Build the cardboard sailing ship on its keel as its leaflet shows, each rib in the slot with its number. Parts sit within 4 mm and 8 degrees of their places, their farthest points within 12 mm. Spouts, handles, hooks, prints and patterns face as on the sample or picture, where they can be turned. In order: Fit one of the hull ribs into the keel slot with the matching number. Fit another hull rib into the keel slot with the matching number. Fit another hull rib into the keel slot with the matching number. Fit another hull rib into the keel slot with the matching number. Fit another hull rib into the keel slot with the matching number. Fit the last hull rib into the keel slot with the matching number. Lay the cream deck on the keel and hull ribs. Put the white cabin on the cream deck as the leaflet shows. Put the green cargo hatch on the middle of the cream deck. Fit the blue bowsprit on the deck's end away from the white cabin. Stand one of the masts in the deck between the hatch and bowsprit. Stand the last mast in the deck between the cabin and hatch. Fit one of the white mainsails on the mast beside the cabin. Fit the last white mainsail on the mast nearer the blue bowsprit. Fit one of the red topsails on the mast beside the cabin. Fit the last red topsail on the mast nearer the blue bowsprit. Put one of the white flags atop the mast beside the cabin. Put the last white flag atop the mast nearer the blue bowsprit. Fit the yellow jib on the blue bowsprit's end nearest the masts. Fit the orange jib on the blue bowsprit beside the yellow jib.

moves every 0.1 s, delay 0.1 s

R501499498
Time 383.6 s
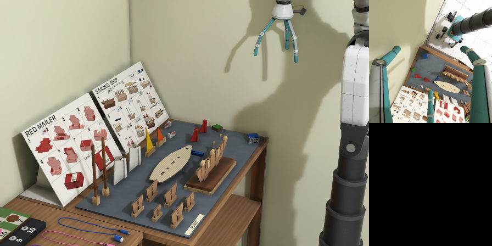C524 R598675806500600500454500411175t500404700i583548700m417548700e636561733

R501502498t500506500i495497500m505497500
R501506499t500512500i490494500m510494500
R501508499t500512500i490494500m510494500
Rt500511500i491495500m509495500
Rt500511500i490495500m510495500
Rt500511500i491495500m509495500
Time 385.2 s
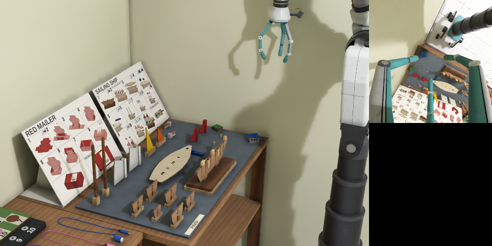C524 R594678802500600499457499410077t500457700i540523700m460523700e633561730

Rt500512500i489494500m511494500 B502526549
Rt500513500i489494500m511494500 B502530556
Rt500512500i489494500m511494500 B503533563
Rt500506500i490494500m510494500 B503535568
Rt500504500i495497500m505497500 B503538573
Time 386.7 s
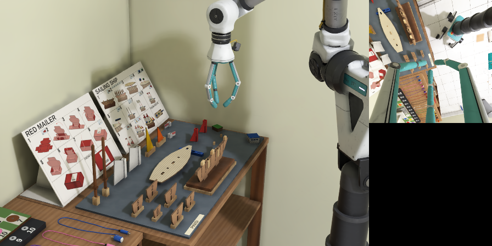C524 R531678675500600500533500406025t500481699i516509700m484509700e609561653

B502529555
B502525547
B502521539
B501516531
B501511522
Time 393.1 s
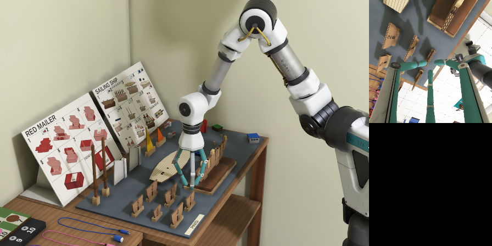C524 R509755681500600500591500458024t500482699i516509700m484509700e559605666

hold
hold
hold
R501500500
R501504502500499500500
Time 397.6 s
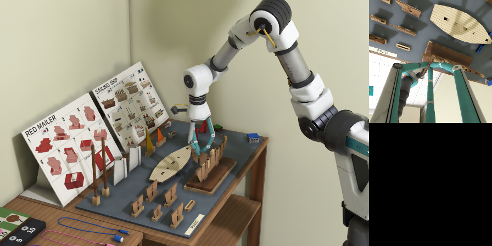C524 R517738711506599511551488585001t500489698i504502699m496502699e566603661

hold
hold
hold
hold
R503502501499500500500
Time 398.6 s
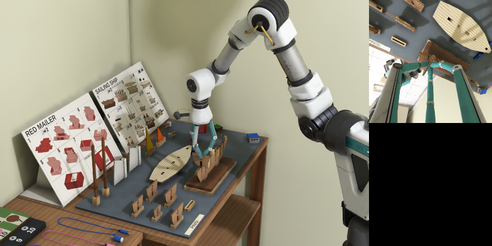C524 R519743714504599511540488591001t500489698i504502699m496502699e566603667

R501506500
R502509500
R502513499
R502517499
R501517500
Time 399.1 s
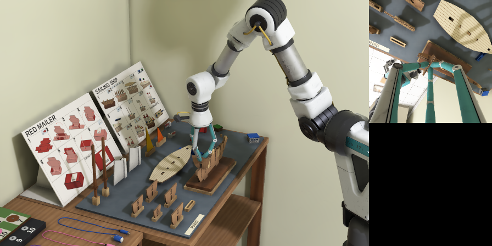C524 R519746714504599511540489591000t500489698i504502699m496502699e564604669

R502515500
hold
R502505500
hold
hold
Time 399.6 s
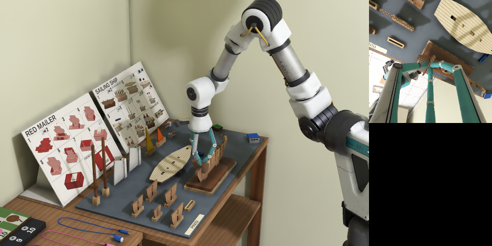C524 R519750714504599511541489591000t500489698i504502699m496502699e561605672

Rt500506498i490495496m510495496
R502501500t500499500i500500501m500499500
Ri501500500m499500500
Rt500499500i501501500m499501500
Rt500499500i501501500m498501500
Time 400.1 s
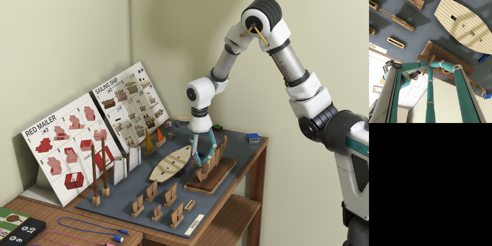C524 R519750714504599510540489591004t500487698i506502700m495502699e561605672

Rt500498500i502502500m497502500
Rt500493500i508505499m489507500
Rt500493501i508506500m487508501
Rt500496501i507505500m487509501
Rt500501500i503502500m497502500
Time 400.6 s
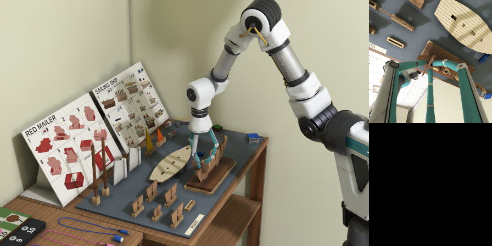C524 R519751714504599510540489591023t500479699i513508699m484509699e561606672

R501497500t500503500m502499500
R501496500t500503500
R501492500
R502488499
R501485499498500501500e505496499
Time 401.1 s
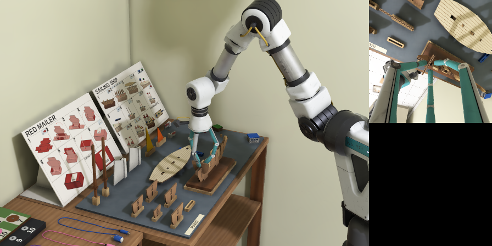C524 R519750714504599510540489591023t500482699i515509699m485509699e562605672

R501484497493500503500e509495508
R500487497488500505500e512495522
R500492496483501507500e514496537
R499497496484501507500e510499538
R500501497e502502526
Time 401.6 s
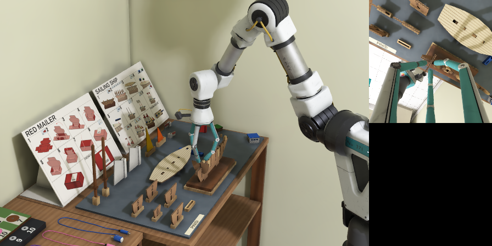C524 R518745712499600497541503591023t500482699i515509699m485509699e567603676

R500505498e494505512
R501507498e489506504
R502509499e487507502
R502510500e487508503
R503514501i500501501e485510505
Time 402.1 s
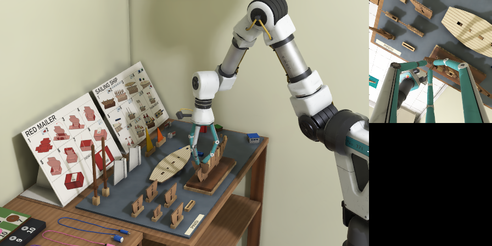C524 R517747711496599491541510591021t500482699i515507698m485507699e567603681

R502517501e484511506
R502518501i501504502m498504502e484511507
R502519501i504506504m496506504e484511507
R502518500i506508505m494508505e486510507
Ri501501500m491511508e489509507
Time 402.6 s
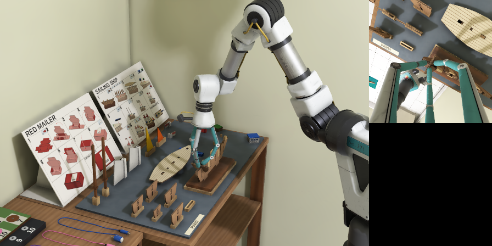C524 R518750712496599491541510591017t500482699i515510700m491501693e563605681

R499514499500500500500i500499499m489514510
Ri499498499m487516512
Rm488511508
R501504497i503496501m493502503
Rt500500501i503495501m497498500
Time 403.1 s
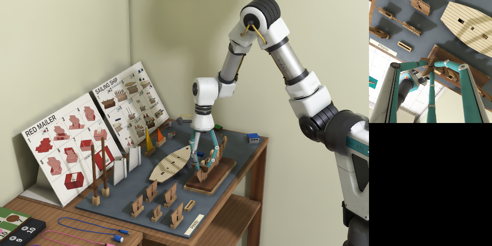C524 R518753713496599490541511591029t500483699i513512699m479518704e561607682

Ri504495501m504494497
Ri504493501m507492496
Rm506493496
Ri504492500m505493497
Rt500500501
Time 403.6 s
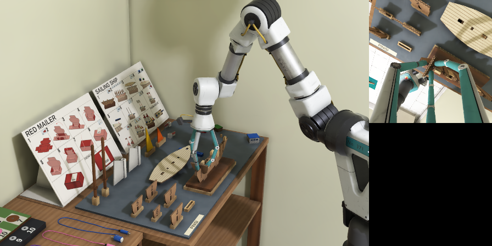C524 R518753712495599491541511590025t500482699i514511700m483512700e562606682

Ri504492500m503494498
hold
Ri503492500m503494499
Rt500501501m502494499
hold
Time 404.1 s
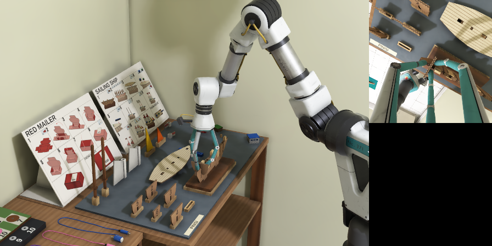C524 R518753712495599490541511590024t500482700i515510700m485510700e562606682

Ri502492499m502494498
R502501498t500502500m502493498
R502497500i502491498
R503493501e496501494
R503489501m502494499e496500488
R503488502500499500500e495501487
R504490504t500499500i499496500e494502490
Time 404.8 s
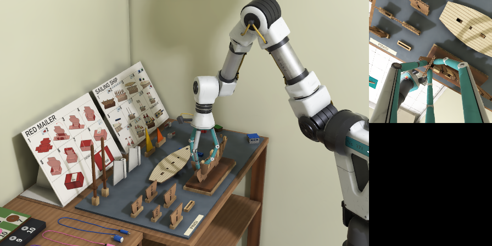C524 R518752713496599490541511590020t500483700i518505699m486505698e562606680

R504491504i498498500m499501501e495502492
R502490501i498502500m498504501
R499489495i498506500m498505501
R497489491i499506501
R497492490
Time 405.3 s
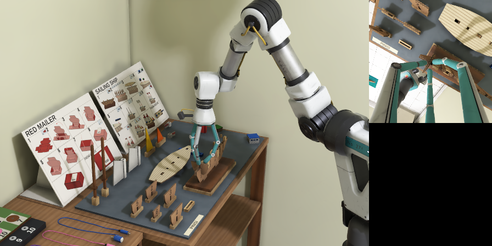C524 R518748714496599490541511591021t500482700i515505699m485507699e562605675

R498496492
R500499495
hold
R501499499
hold
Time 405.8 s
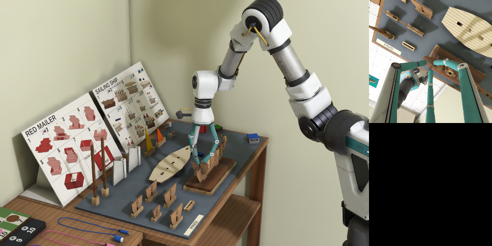C524 R517746711496599490541511591022t500482700i515508700m485508699e562605672

hold
hold
hold
hold
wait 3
R501500498
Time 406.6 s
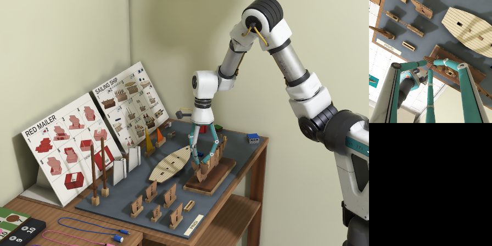C524 R517746711496599490541511591022t500482700i515508700m485508699e562605672

R500501496
R500503496
R501504497
R502504499
R503504501500500500500
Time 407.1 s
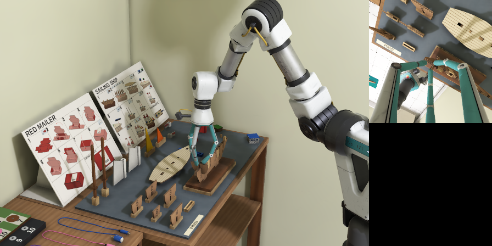C524 R517747710495599491541510591021t500482700i515508699m485508699e562605672

R504503503
Ri500503501
R504502503m499503502
Ri501505501
Ri501505501m499504502
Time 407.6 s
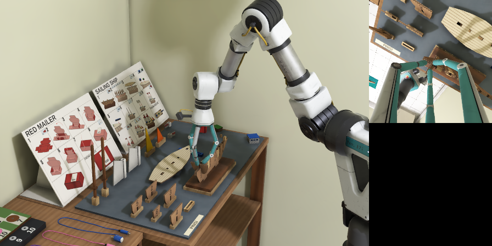C524 R517747711495599491541510591022t500482700i514509699m485509700e562605673

Ri501500500m500499500
Ri500499500
hold
Ri500499500
Ri500499500
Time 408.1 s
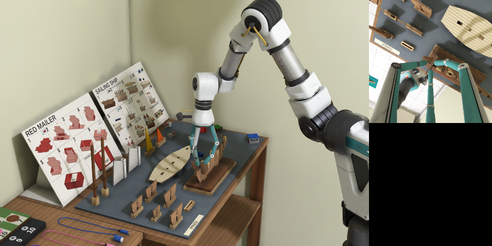C524 R517748711496599490541510591023t500482700i515509700m484509700e562605673

hold
hold
hold
hold
R501502499505500498500
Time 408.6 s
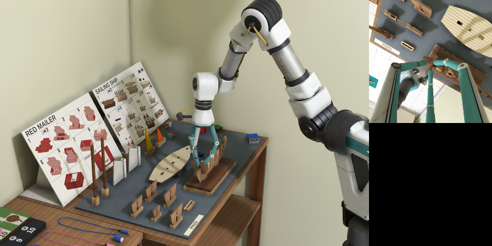C524 R517748711496599490541510591023t500482700i515509700m484509700e562605673

R501504499510500496500t500504500i497498500m504498500
R501505499512499495500t500505499i495497499m506497498
R501505499511499496500t500509497i489494496m512493496
R502503500508500497500t500501500i499499500m501499500
Rt500498501i502501501m497501501
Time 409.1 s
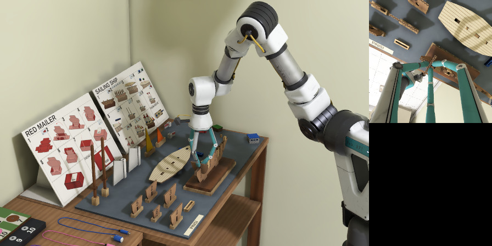C524 R518750712501600503540497591007t500489698i508505698m493505698e558608664

Rt500497501i505502502m494502502
Rt500502501i499499501m501499501
Rt500505500i496498500m504498500
Rt500506500m505497500
Rt500502500i495497500m505497500
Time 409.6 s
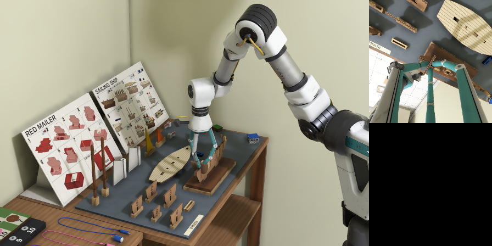C524 R518751712502600505541494591009t500489700i509506700m491506700e556609661

Rm505497500
Rt500501499i495497500m506496499
Rt500504498i497498498m504497498
Rt500510496i491494495m509493495
Rt500516495i485490492m516490492
Rt500518493i481488491m520487490
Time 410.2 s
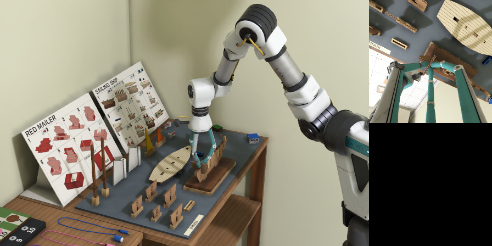C524 R518751712502600505541494591003t500490700i505504699m495504700e556609661

hold
hold
hold
R502499501498500501500
R503500503497500501500
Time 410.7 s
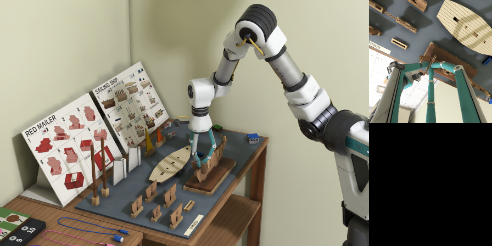C524 R518751712502600505541494591001t500491699i504505699m496505699e556609661

R503500504496500502500
R503501505496500502500
R503501503
Rm518488491
R502501501
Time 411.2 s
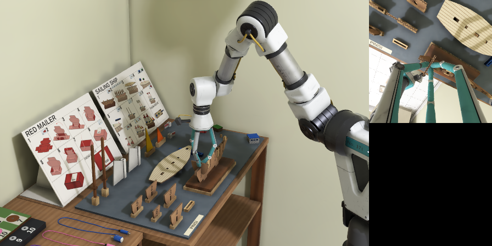C524 R518751713500600501541499591001t500491699i504504699m496504699e557608666

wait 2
R501499500t500515495i485490493m516490492
R501498500t500506497i495496497m505496496
Rt500496500i507502500m493502500
R502497502t500492500i511505501m489505501
R503497503t500492500m490505501
